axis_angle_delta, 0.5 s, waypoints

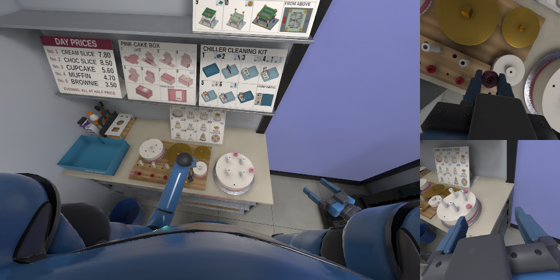R 331 -464 292, 81 42 -41, 46 -89 1, 94. L 465 156 149, 34 6 -94, 16 -99 -1, 31. Base. Camera 102 5 940, 58 4 -82, 7 -100 0

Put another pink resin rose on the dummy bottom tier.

right position: 0.0 0.0 0.0
left position: 2.2 -16.2 0.9; rotation: -0.01 0.01 -1.00 23.6; gripper: 0.0
base: 0.0 0.0 0.0
